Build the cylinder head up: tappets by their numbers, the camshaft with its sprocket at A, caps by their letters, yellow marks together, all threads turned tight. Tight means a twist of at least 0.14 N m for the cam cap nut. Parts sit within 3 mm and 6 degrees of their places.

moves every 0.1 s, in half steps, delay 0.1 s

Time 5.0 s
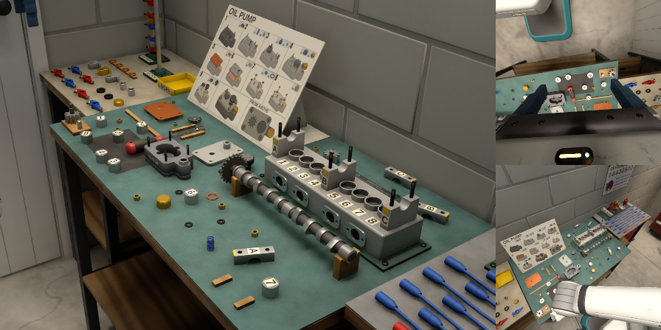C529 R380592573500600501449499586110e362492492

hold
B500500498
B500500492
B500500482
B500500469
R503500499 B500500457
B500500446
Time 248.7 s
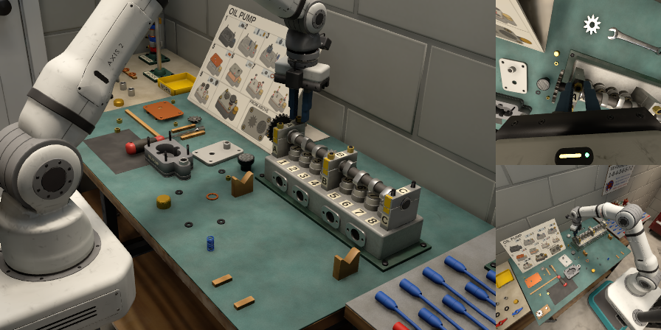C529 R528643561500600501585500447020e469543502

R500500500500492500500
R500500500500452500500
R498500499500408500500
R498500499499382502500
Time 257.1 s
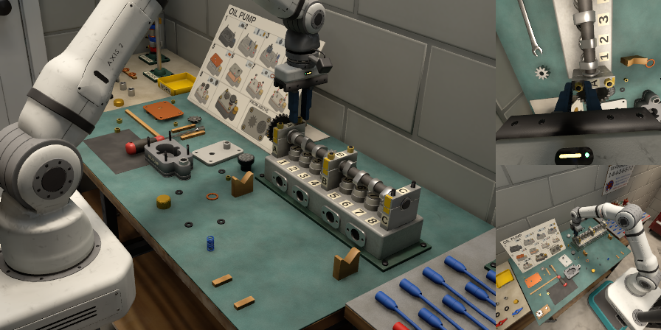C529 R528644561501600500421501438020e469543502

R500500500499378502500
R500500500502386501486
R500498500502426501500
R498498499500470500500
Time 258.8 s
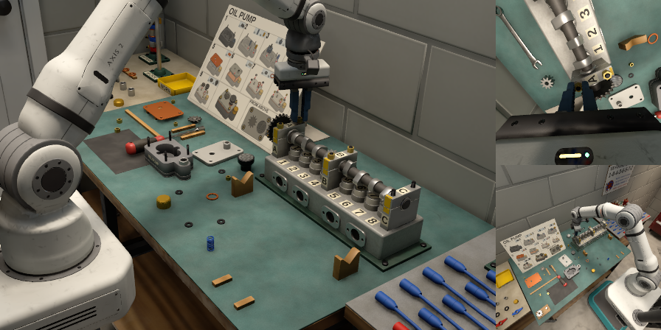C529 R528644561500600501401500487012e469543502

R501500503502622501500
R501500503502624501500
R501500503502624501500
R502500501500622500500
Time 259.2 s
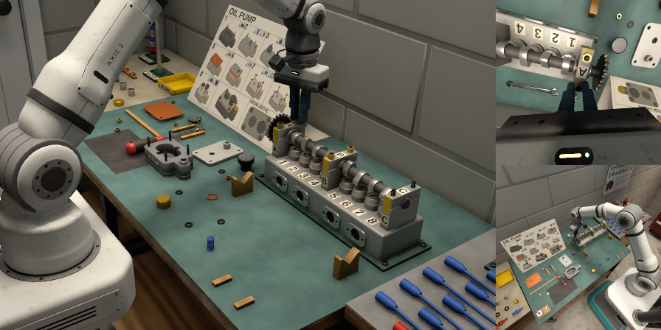C529 R528644561500600501427500568012e469543502

R502500501500622500500
R502500501500622500500
R502502501500622500500
R502502501501622498500
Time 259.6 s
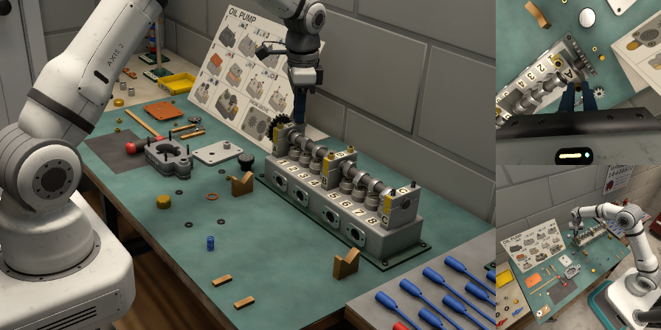C529 R528644561500600501505499600012e469543502

R503502499501622498500
R503502499500622500500
R503502499500622500500
R503500499500622500500
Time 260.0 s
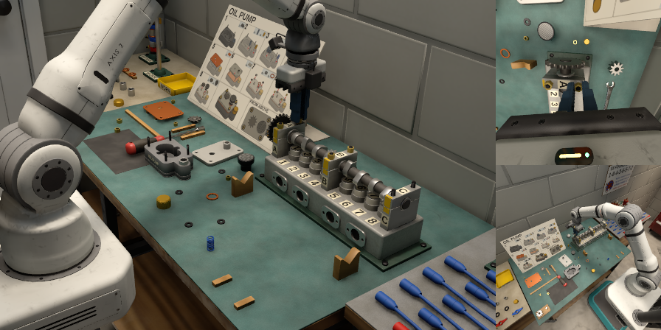C529 R528644561500600501580500561012e469544502

R501500498500622500500
R501500498500622500500
R501500498500614500500
R501500498500574500500
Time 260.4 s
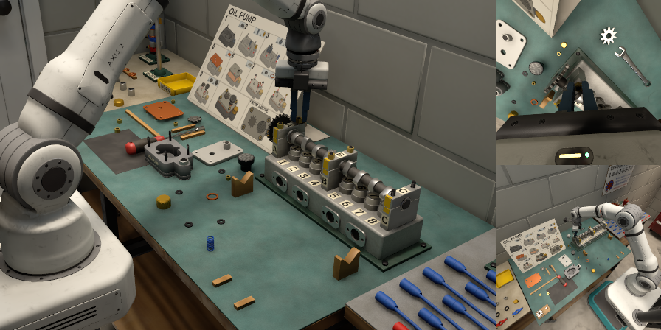C529 R528644561500600501598500478012e469544502

R500500500500530500500
hold
hold
R500500500500500500510
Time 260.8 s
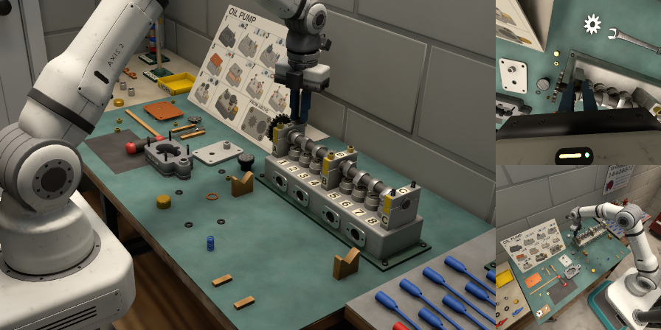C529 R528644561500600501585501447012e469544502

R500500500500500500508
hold
hold
R498500499500492500500
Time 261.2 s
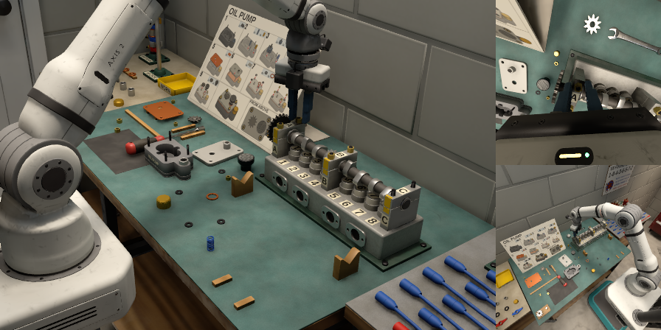C529 R528644561500600501585501447022e469544502

R498500499500452500500
R500500500500406500500
R500498500500382500500
R500500500500378500500
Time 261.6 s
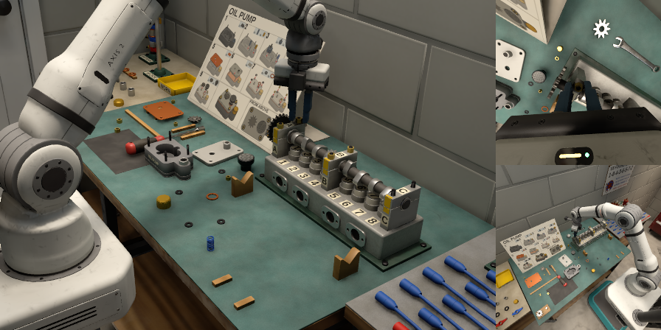C529 R528644561500600501598501478020e469544502

R500500500500378500500
R500500500499378502500
R501498498499378502500
R501500498500378500500
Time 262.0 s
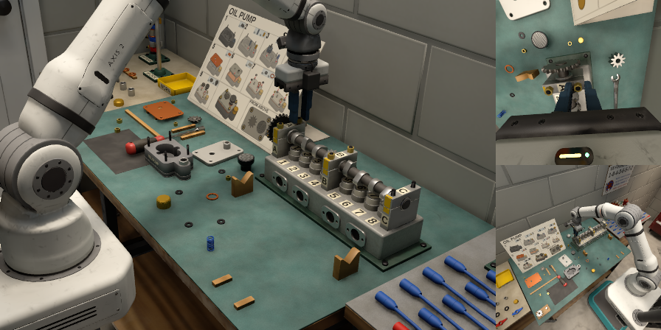C529 R528644561499600500580500560020e469544502

R498500499500378500500
R498500499500378500500
R500498500499378502500
R501498498499378502500
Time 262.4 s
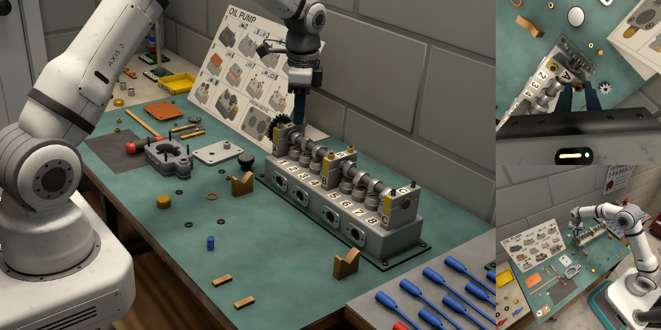C529 R528644561500600500505500600020e469544502

R500500500500378500500
R500500500500378500500
R500498500500378500500
R500500500500378500500
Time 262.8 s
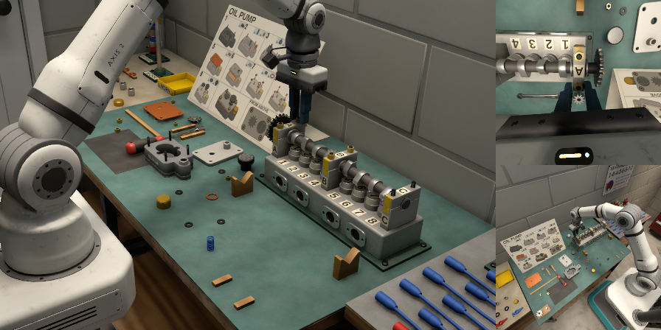C529 R528644561500600500435501576020e469544502

R500500500500378500500
R500498500500378500500
R500498500499378502500
R500500500499378502500
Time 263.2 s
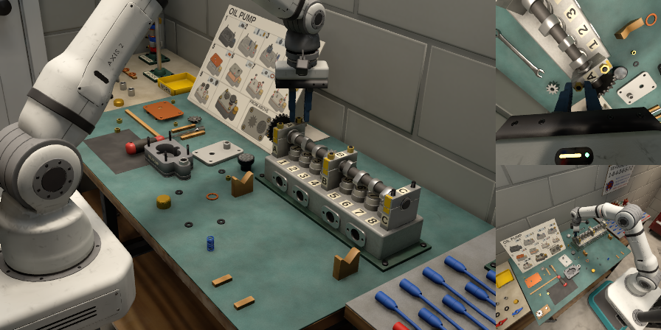C529 R528644561501600500401501488020e469543502

R500500500500378500500
R500500500500378500500
R498498499500378500500
R500500500502386501486
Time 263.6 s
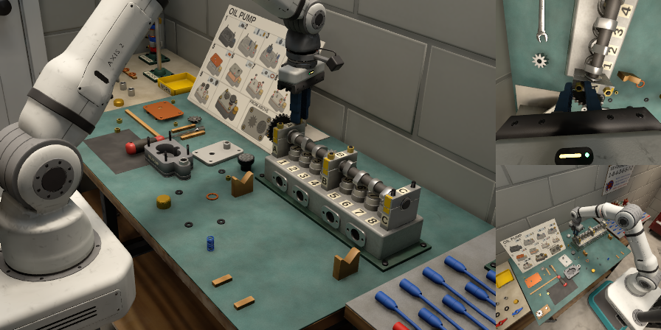C529 R528644561501600500446501416020e469543502

R500500500502426501500
R500500500500470500500
hold
hold
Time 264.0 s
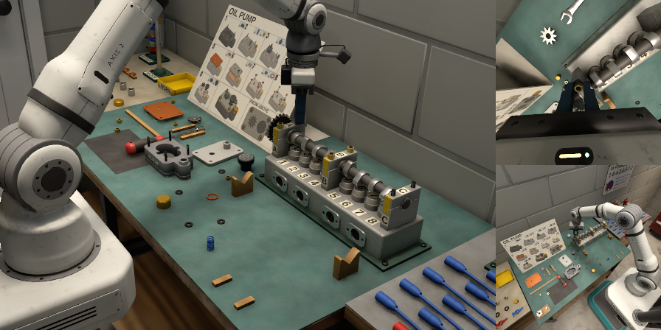C529 R528644561500600501497501400013e469543502

hold
R500498500500508500500
R500500500500550500500
R500500500500594500500
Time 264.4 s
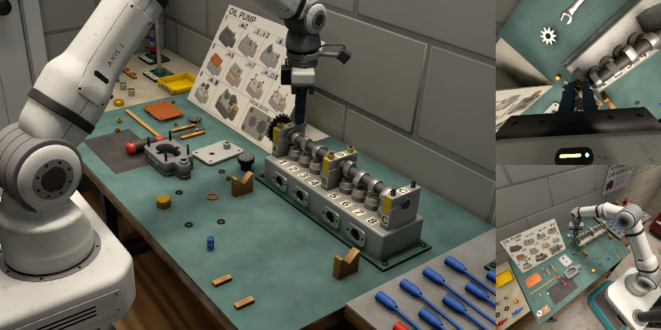C529 R528644561500600501497501400012e469543502

R499500502500618500500
R499500502502622501500
R499500502502622501500
R499500502500622500500
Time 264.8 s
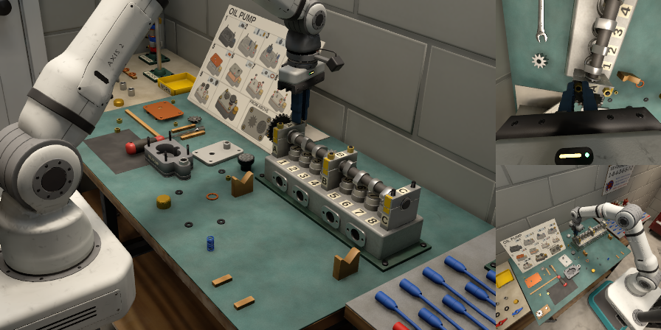C529 R528644561500600501429501430012e469543502

R499500502500622500500
R499500502500624500500
R501500503502624501500
R501500503502622501500
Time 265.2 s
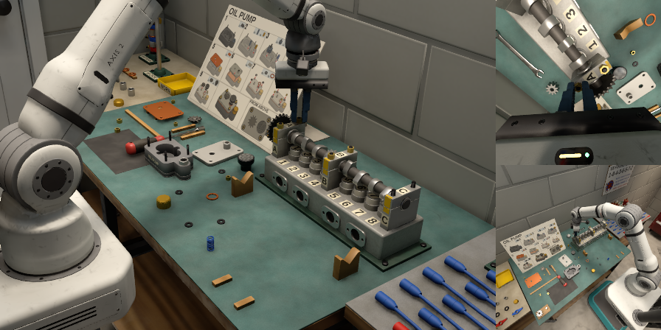C529 R528644561500600500401500510012e469543502

R501500503502622501500
R501500503500624500500
R502500501500624500500
R502500501500622500500
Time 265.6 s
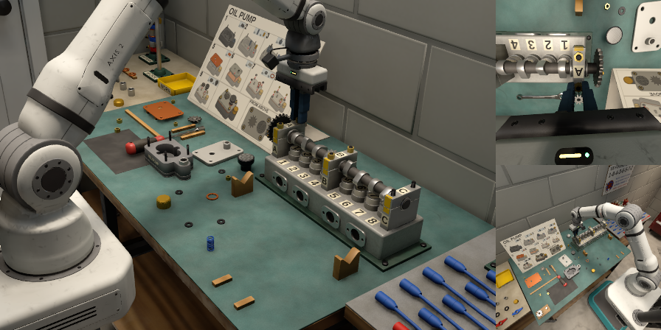C529 R528644561500600501444499583012e469544502

R502500501501622498500
R502500501501624498500
R502500501500624500500
R503500499500622500500
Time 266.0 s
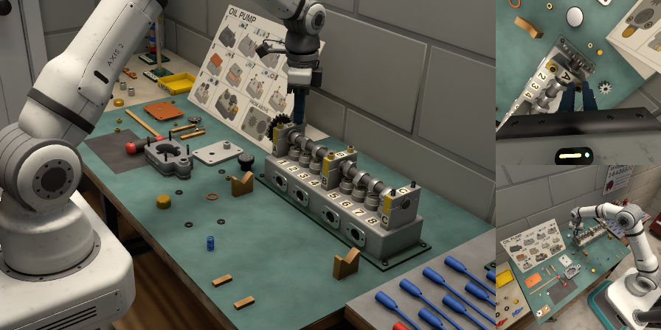C529 R528644561500600501528499596012e469543502

R503500499500622500500
R503500499500622500500
R503498499500624500500
R501498498500616500500
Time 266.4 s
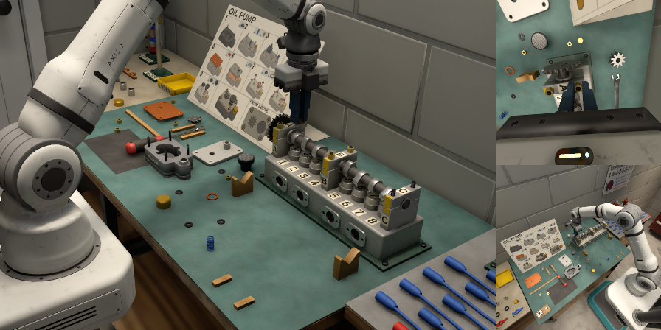C529 R528644561500600501592500540012e469544502

R501498498501576498500
hold
hold
hold
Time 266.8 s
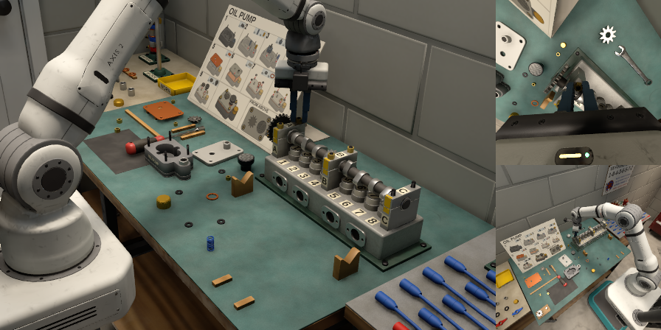C529 R528644561500600501599500486013e469543502

R500500500500502500510
R500500500500502500507
hold
hold
hold
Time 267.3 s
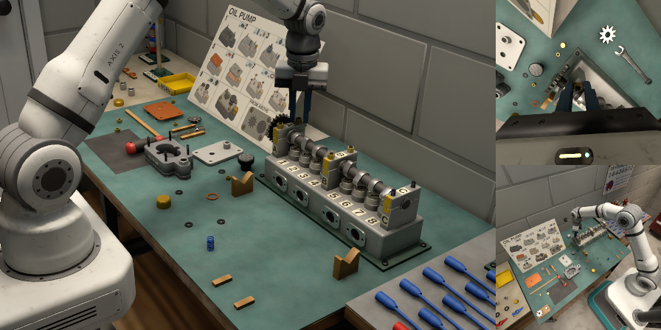C529 R528644561500600501599500486020e469543502

R500498500
R500490500
R497476501500498500500
R482464509500490500504
R453456521500476500500
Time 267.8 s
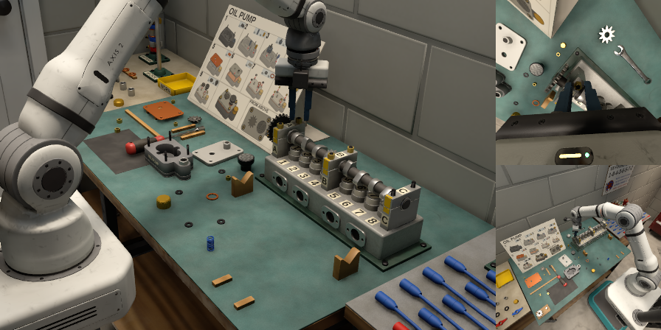C529 R528642561500600501599500486020e468543502

R424470535500460500500
R400494545500448500500
R390514552499444502500
R387518554499442502500
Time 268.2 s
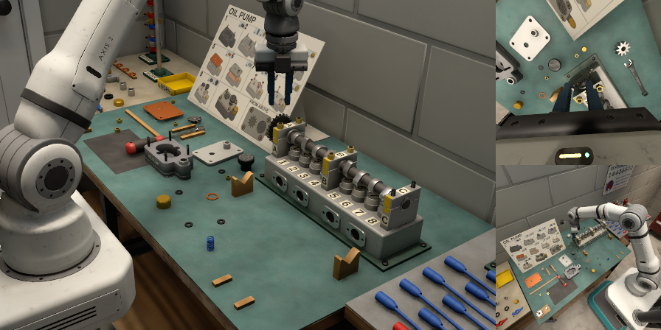C529 R514636568500600501599500512024e460538502

R388520552500442500500
R388520552500440500500
R388520552500440500500
R388518552499442502500
